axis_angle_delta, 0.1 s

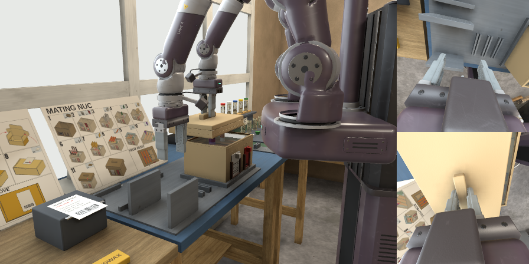R 345 -229 211, -1 -1 -100, -94 35 0, 21. L 383 90 156, 0 0 -100, -35 -94 0, 70. Base. Camera 148 841 379, 21 -95 -21, -98 -21 -1

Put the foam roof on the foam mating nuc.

right position: -3.3 2.2 -0.2; rotation: 0.64 0.77 0.04 0.6; gripper: 2.0
left position: 0.0 0.0 0.0; rotation: -0.40 -0.91 0.05 0.1
base: 0.0 0.0 0.0
